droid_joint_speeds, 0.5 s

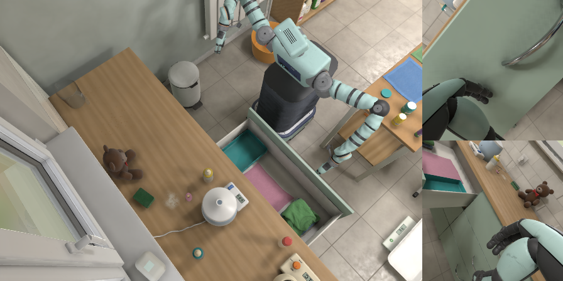R joints 86 128 -36 127 146 -77 34, 416 -311 409, 0 0 -100, 92 40 0, 36, tips 13 15 104, 17 64 105, 3 64 106. L joints 90 126 -115 112 115 -7 -14, 414 543 107, 7 0 -100, -100 1 -7, 81, tips 13 10 103, 18 -89 104, 4 -87 106. Torso joints 97. Base. Camera 1198 546 1883, -24 -29 -93, -76 65 -1

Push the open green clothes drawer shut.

[0.00, 0.00, 0.00, 0.00, 0.00, 0.00, 0.00, 0.55, 0.000, 0.000, 0.000, 0.000, 0.000, 0.000, 0.000, 0.000, 0.000, -0.13, -0.27, 0.19, -0.20, -0.11, 0.12, 0.20, 0.00, 0.000, 0.000, 0.000, 0.000, 0.000, 0.000, -0.001, -0.006, -0.001, 0.000, 0.000, 0.000, 0.000]
